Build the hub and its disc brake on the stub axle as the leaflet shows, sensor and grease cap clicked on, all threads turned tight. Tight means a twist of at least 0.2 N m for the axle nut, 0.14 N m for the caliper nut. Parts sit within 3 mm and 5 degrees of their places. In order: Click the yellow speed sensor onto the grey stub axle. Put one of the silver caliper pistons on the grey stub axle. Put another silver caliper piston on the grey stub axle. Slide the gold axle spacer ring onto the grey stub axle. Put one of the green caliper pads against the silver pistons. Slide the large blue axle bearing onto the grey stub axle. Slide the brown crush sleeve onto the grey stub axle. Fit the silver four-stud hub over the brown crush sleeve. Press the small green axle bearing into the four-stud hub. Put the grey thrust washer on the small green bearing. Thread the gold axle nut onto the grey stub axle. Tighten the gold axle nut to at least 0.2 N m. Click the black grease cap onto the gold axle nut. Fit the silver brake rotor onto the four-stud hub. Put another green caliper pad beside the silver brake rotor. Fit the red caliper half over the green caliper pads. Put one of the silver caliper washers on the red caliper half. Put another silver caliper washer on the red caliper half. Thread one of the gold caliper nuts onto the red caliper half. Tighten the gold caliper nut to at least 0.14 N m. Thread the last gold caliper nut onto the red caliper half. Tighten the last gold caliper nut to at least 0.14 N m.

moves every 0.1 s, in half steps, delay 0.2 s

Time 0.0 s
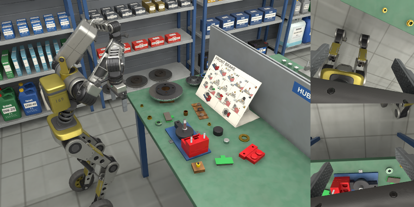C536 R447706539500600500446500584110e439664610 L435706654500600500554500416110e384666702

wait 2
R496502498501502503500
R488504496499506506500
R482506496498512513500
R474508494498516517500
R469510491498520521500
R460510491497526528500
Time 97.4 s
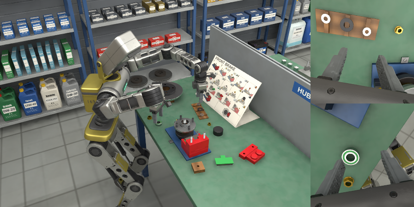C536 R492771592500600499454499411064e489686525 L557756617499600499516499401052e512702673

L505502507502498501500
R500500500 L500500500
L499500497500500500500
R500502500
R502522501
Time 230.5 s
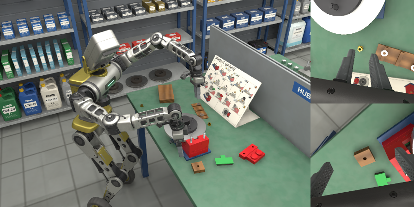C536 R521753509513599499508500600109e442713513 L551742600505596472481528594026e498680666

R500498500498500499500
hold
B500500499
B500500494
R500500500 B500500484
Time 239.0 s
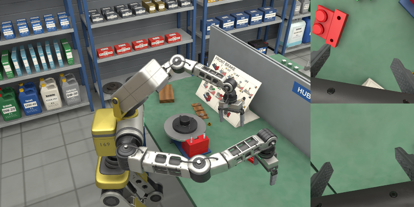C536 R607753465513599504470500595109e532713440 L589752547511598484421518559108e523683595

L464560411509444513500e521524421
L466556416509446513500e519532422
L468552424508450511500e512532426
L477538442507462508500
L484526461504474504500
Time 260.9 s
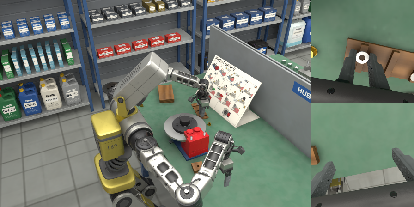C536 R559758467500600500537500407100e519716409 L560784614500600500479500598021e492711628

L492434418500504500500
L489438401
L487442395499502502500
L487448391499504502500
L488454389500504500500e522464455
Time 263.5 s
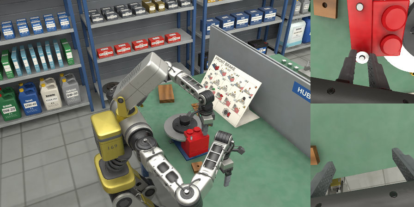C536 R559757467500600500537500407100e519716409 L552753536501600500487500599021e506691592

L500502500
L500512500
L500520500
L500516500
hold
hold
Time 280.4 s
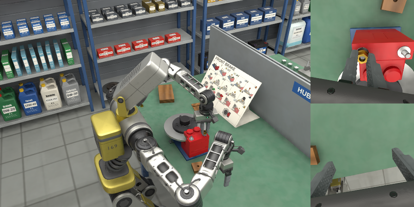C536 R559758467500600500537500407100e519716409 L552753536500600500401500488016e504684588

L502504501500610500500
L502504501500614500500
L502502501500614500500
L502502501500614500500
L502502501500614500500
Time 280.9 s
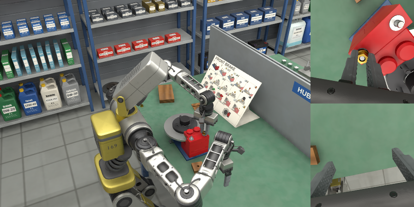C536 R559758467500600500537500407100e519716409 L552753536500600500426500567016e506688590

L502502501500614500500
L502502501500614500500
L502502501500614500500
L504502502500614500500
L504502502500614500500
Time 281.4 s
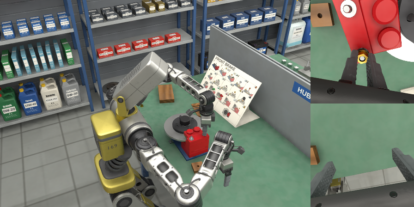C536 R559758467500600500537500407100e519716409 L552753536500600500511500599016e508694592

L504502502498614499500
L504502502498614499500
L504502502500614500500
L504502502500614500500
L504502502500614500500
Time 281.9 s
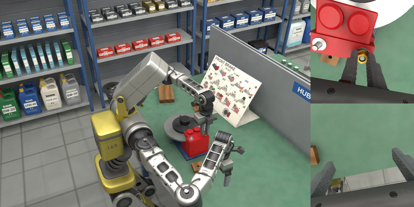C536 R559757467500600500537500407100e519716409 L552753536500600500592500540016e509698593

L502502501500614500500
L503502499500614500500
L503502499500614500500
L503502499498614499500e498502504
L502502501498614499500
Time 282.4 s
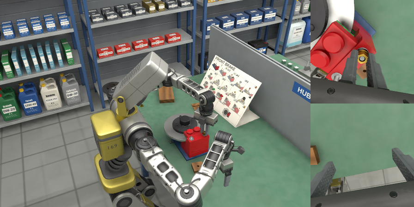C536 R559757467500600500537500407100e519716409 L552753536500600500573500432016e510702593

L502500501500614500500
L502500501500614500500
L502500501498612499500
L502500501500604500500
L502500501500566500500
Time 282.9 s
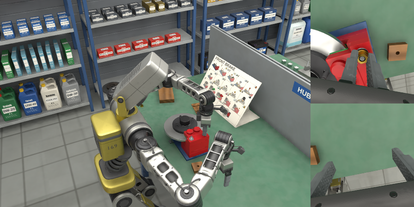C536 R559758467500600500537500407100e519716409 L552753536500600500476500403016e510704593

L502500501498524499500
hold
L502500501500500500500
hold
hold
L502500501500498500512
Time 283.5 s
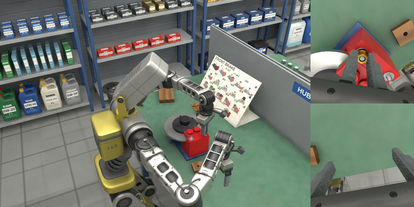C536 R559758467500600500537500407100e519716409 L552753536500600500440500420016e510705594

hold
hold
hold
L500500500500492500500
L500500500500452500500
L500500500500408500500
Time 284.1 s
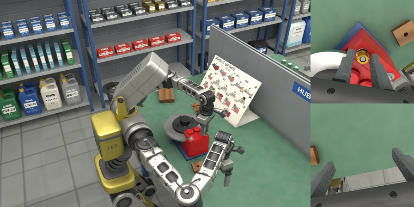C536 R559758467500600500537500407100e519716409 L553753536500600500440500420028e510705594

L500500500500388500500
L500500500500384500500
L500500500500382500500
L500500500500382500500
L500500500500382500500
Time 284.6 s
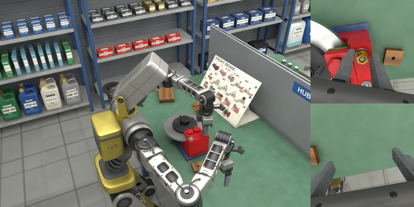C536 R559758467500600500537500407100e519716409 L553754536500600500514500401028e510704594

L500500500500382500500
L500500500500384500500
L500500500500384500500
L500500500500382500500e495478497
L500500500500382500500
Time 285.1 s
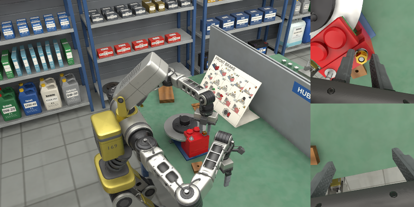C536 R559758467500600500537500407100e519716409 L553754536500600500594500467028e509701593

L500500500500384500500
L500500500500384500500
L500500500500382500500
L499500497500382500500
L500500500500384500500
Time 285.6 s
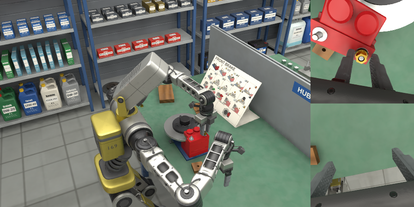C536 R559758467500600500537500407100e519716409 L553754536500600500573500568028e508696593

L500500500500384500500
L500500500500382500500
L500500500500382500500
L500500500500384500500
L500500500500384500500
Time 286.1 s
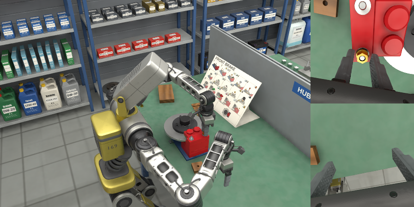C536 R559758467500600500537500407100e519716409 L553754536500600500473500596028e507692591

L500500500500382500500
L500500500500390500472
L500498500500432500500
L503498499500476500500
L503498499500496500500
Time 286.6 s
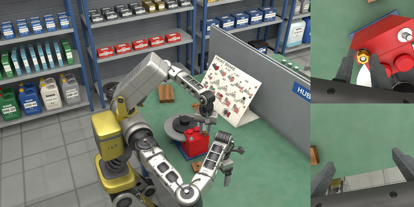C536 R559758467500600500537500407100e519716409 L553754536500600500405500531027e505687589

L503498499498508499500
L503498499498550499500
L503500499500592500500e504512506
L503500499498614499500
L503500499498620499500
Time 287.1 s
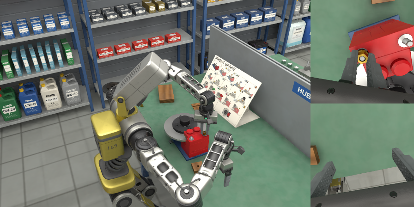C536 R559758467500600500537500407100e519716409 L552754536500600500403500526016e506688589

L503500499500620500500
L502500501498618499500
L502500501498618499500
L502500501500618500500
L502500501500618500500
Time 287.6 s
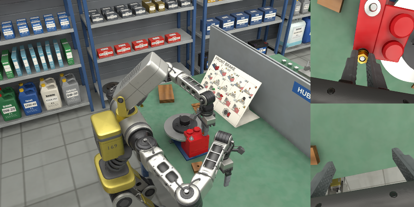C536 R559758467500600500537500407100e519716409 L552754536500600500476500597016e507693591

L502500501498618499500
L502500501498616499500
L502500501500616500500
L502500501500618500500
L502500501498618499500
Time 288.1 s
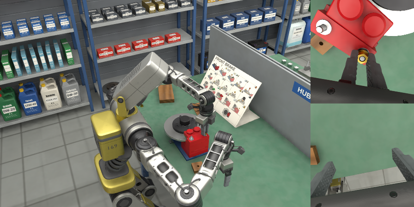C536 R559758467500600500537500407100e519716409 L552754535500600500568500573016e508698593

L502500501500616500500
L502500501500616500500
L502500501500618500500e499502502
L504500502500618500500
L504500502500616500500
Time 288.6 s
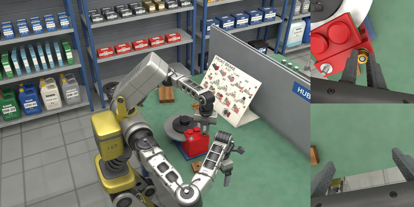C536 R559758467500600500537500407100e519716409 L552754535500600500593500463016e509702593

L504498502498616499500
L504498502500618500500
L504500502500618500500
L504500500498616499500
L504498500501608498500
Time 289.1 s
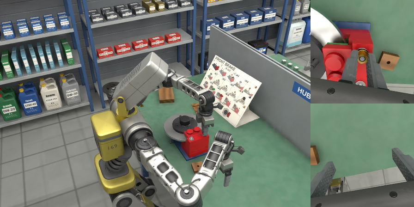C536 R559758467500600500537500407100e519716409 L552754536500600500510500401016e510704594

L503498499501568498500
L503498499498526499500
hold
hold
L503498499501498498512
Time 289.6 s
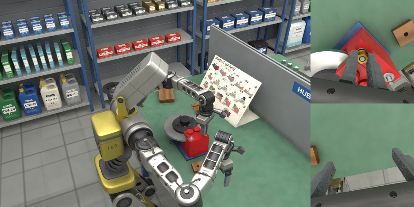C536 R559758467500600500537500407100e519716409 L552754536499600500440500420016e510706594

hold
hold
hold
L500502500498492499500
L500502500498452499500
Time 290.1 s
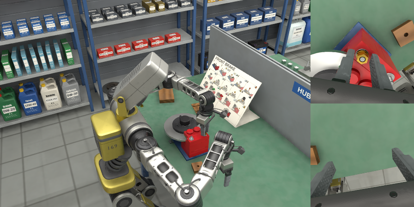C536 R559758467500600500537500407100e519716409 L553754536500600500440500420028e510705593

L500500500499408502500
L500498500499388502500
L500500500500384500500
L500500500500382500500
L500500500500382500500
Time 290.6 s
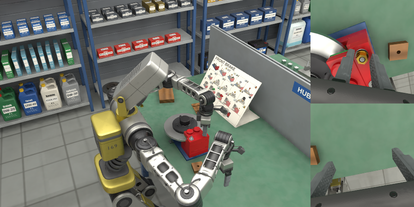C536 R559758467500600500537500407100e519716409 L553754535500600499492499400028e510705594

L500500500500382500500
L500500500500384500500e496482498
L500500500500384500500
L500500500500382500500
L500500500500382500500
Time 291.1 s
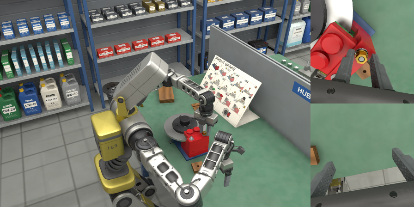C536 R559758467500600500537500407100e519716409 L553754536500600500579500438028e509702593

L500498500500382500500
L500500500498384499500
L500500500498384499500
L499500502500382500500
L500500500500382500500
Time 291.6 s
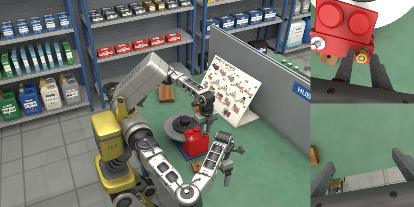C536 R559758467500600500537500407100e519716409 L553754536500600500591500542028e509698593

L501500498500384500500
L500500500500384500500e495478493
L500500500500382500500
L500500500500382500500
L500500500500382500500
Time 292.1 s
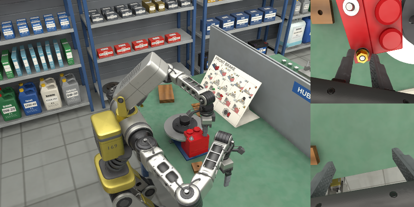C536 R559758467500600500537500407100e519716409 L553754536500600500506500600028e507694592

L500500500500384500500
L498500499500384500500
L500500500500390500472
L500500500498430499500
hold
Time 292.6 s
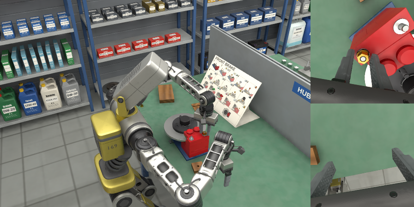C536 R559758467500600500537500407100e519716409 L552754536500600500409500541028e506688589

hold
L502500501500508500500
L502500501500548500500
L502500501500592500500
L502500501500614500500
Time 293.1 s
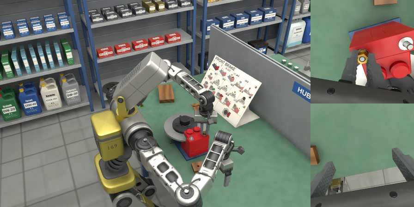C536 R559758467500600500537500407100e519716409 L552754536500600500401500514016e505687589

L502500501500618500500
L502500501500616500500
L502500501500616500500
L502500501500618500500
L502500501500618500500e503510504
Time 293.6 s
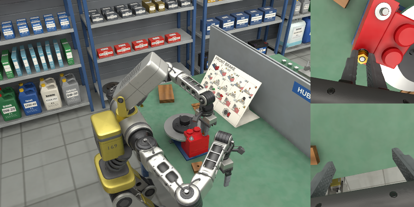C536 R559758467500600500537500407100e519716409 L552754536500600500456500590016e507693591

L502500501500616500500
L502500501501616498500
L502500501498618499500
L502500501500618500500
L502500501500618500500
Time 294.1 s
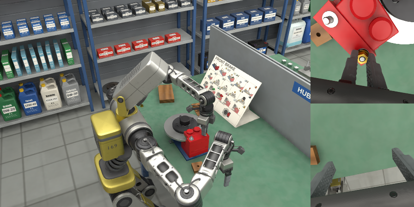C536 R559758467500600500537500407100e519716409 L552754536500600500559500581016e508696592

L502500501500618500500
L502500501500616500500
L502500501500616500500
L502500501498618499500
L502500501500618500500
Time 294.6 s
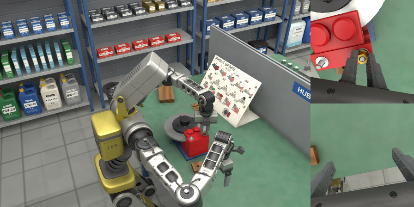C536 R559758467500600500537500407100e519716409 L552754536500600500599500484016e509701593

L502500501500618500500
L502500501500616500500
L502500501501616498500
L502500501500618500500
L502500501500618500500
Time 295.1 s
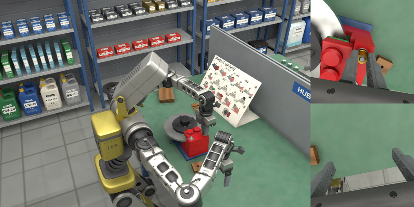C536 R559758467500600500537500407100e519716409 L552754536500600500532500405016e510704594

L502500501500610500500
L502500501500568500500
L502500501500524500500
hold
hold
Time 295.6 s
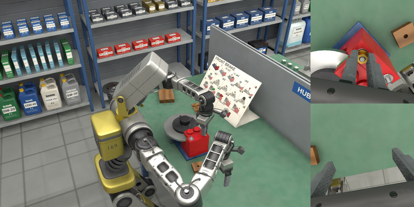C536 R559758467500600500537500407100e519716409 L552754536500600500442500419016e510706594

L502500501498500499512
hold
hold
hold
L499500497502492501500
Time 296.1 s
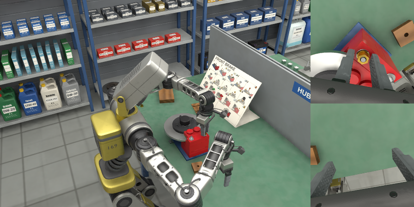C536 R559758467500600500537500407100e519716409 L553754536500600499440500420028e510706594

L501500498502452501500
L500500500500408500500
L499500502500386500500
L500500500500382500500e496482500
L501500498500382500500
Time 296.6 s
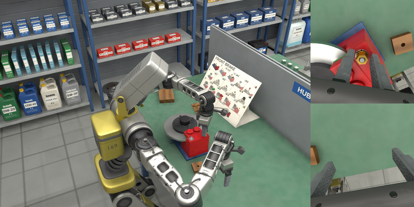C536 R559758467500600500537500407100e519716409 L553754535500600500461500408028e510706594

L500498500500384500500
L500498500500384500500
L499500502500382500500
L500500500500382500500
L500500500500382500500
